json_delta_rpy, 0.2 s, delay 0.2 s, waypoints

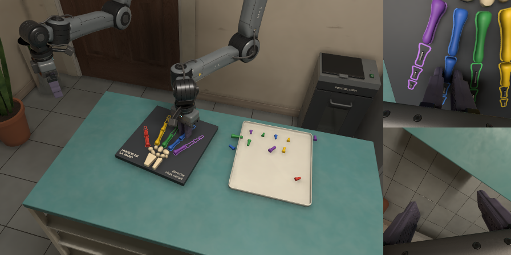R 584 -277 187, 0 1 -100, 52 85 0, 94. L 416 173 34, 0 0 -100, -11 -99 0, 17. Base. Camera 1099 608 892, -60 -36 -72, -51 86 0

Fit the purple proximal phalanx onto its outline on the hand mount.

{"right": {"position": {"x": -0.6, "y": 0.3, "z": -0.1}, "rotation": {"roll": -0.2, "pitch": -0.1, "yaw": 0.8}}, "left": {"position": {"x": -0.2, "y": 0.4, "z": 6.1}, "rotation": {"roll": 0.2, "pitch": 0.0, "yaw": -0.4}}, "base": {"forward": 0.3, "left": 0.0, "turn_left": 0.0}}
